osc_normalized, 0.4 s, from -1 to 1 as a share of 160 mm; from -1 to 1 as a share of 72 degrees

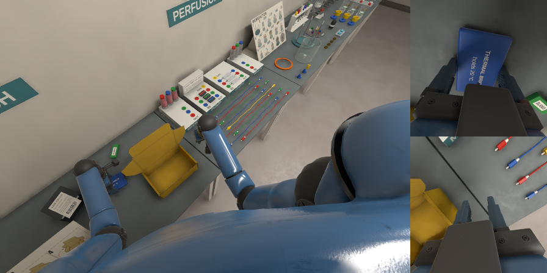R 515 -160 902, 25 0 -97, 0 -100 0, 34. L 480 338 796, 0 0 -100, 96 27 0, 80. Base. Camera 94 -23 1668, 49 -17 -86, -33 -94 0

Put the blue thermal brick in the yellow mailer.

[0.000, 0.000, 0.000, 0.000, 0.000, 0.000, 0.27, 0.003, 0.001, 0.095, 0.000, 0.000, 0.000, -0.57, 0.000, 0.000, 0.000]
